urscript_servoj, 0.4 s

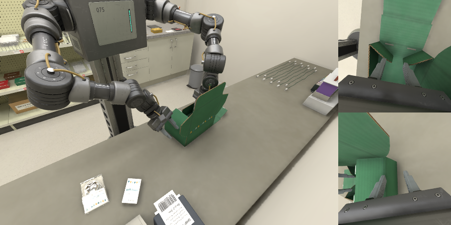R joints 76 21 -108 99 -33 -36 -33, 568 -36 85, 49 38 -79, 14 -92 -36, 48. L joints 85 18 -110 73 -72 5 52, 556 191 80, -10 2 -100, 99 -7 -10, 46. Torso joints 869. Camera 883 -396 630, -52 54 -66, 69 72 4
servoj([1.3186, 0.3720, -1.8784, 1.7199, -0.5680, -0.6340, -0.5768]) # right
rq_move(144) # right
servoj([1.4749, 0.3093, -1.9175, 1.2812, -1.2508, 0.0930, 0.9125]) # left
rq_move(148) # left
set_torso([0.869])

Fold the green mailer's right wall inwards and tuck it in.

servoj([1.3290, 0.1386, -1.8616, 1.5347, -1.0016, -0.7231, -0.2415]) # right
rq_move(183) # right
servoj([1.4547, 0.2741, -1.9352, 1.1921, -1.2359, 0.1278, 0.8648]) # left
rq_move(147) # left
set_torso([0.868])
